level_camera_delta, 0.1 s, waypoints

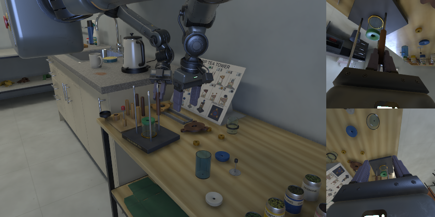R 67 307 784, -11 98 14, -79 0 -62, 64. L -30 368 1029, -16 74 -65, 97 0 -24, 18. Base. Camera 1312, -1 38 93, 100 2 0

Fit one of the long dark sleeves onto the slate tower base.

R499500500 L499516500499501500491 B501500500
